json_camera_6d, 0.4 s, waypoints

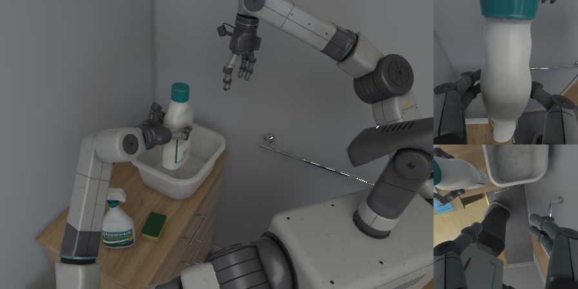R 55 -186 869, -14 77 62, 54 -47 70, 79, tips 0 -49 145, 12 47 147, -12 47 147. L -114 -58 887, 45 -25 86, 85 40 -33, 59, tips 0 36 145, 12 -40 147, -12 -40 147. Camera 977, 11 -76 -64
{"right": {"position": [0.055, -0.186, 0.869], "rotation": [-0.829, -0.432, 0.355, 0.542, -0.466, 0.699], "gripper": 0.079, "thumb": [0.000, -0.049, 0.145], "index": [0.012, 0.047, 0.147], "middle": [-0.012, 0.047, 0.147]}, "left": {"position": [-0.114, -0.058, 0.887], "rotation": [0.260, -0.880, -0.398, 0.854, 0.402, -0.330], "gripper": 0.059, "thumb": [0.000, 0.036, 0.145], "index": [0.012, -0.040, 0.147], "middle": [-0.012, -0.040, 0.147]}}

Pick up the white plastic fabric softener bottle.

{"right": {"position": [0.057, -0.185, 0.875], "rotation": [-0.572, -0.573, 0.587, 0.808, -0.270, 0.524], "gripper": 0.079, "thumb": [0.000, -0.049, 0.145], "index": [0.012, 0.048, 0.147], "middle": [-0.012, 0.048, 0.147]}, "left": {"position": [-0.032, -0.027, 0.971], "rotation": [0.319, -0.848, -0.424, 0.715, 0.509, -0.480], "gripper": 0.044, "thumb": [0.000, 0.005, 0.135], "index": [0.012, -0.016, 0.142], "middle": [-0.012, -0.013, 0.141]}}
